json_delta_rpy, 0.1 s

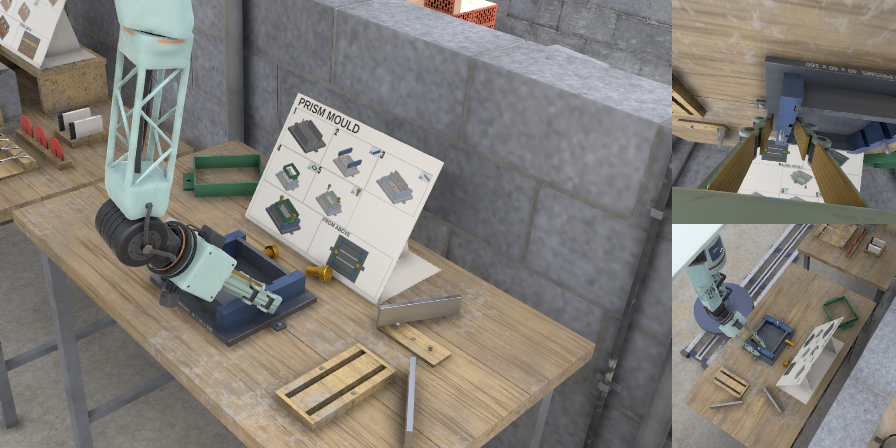R 664 -418 49, 72 -5 -70, 7 100 1, 43. Base. Camera -119 -1275 912, 64 56 -52, 68 -73 5

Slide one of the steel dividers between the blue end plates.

{"arm": {"position": {"x": 0.1, "y": -0.1, "z": 6.6}}}
